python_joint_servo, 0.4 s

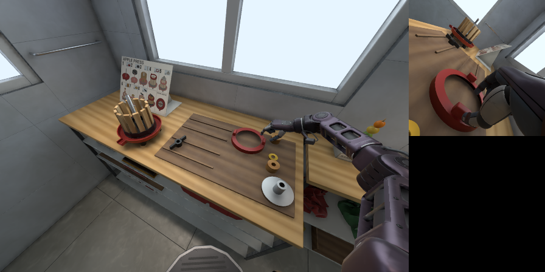R joints 73 58 -83 54 147 -64 -86, 569 -315 76, 17 32 -93, 45 82 36, 23, tips 12 15 105, 13 64 106, 5 36 62, -8 34 56, -18 32 50. Torso joints 599. Base. Camera 132 -6 523, 71 -3 -70, -4 -100 0
arm.servo_j([1.279, 1.005, -1.445, 0.939, 2.558, -1.110, -1.510])
arm.gripper.move(0.023)
arm.move_thumb(0.012, 0.015, 0.105)
arm.move_index(0.013, 0.064, 0.106)
arm.move_middle(0.005, 0.036, 0.062)
arm.move_ring(-0.008, 0.034, 0.056)
arm.move_little(-0.018, 0.032, 0.050)
torso.move(0.599)
base.move(0.000, 0.000, 0.000)

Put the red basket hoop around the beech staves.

arm.servo_j([1.141, 0.945, -1.296, 0.845, 2.493, -1.134, -1.568])
arm.move_thumb(0.013, 0.015, 0.105)
arm.move_ring(-0.008, 0.034, 0.055)
arm.move_little(-0.017, 0.033, 0.050)
torso.move(0.602)
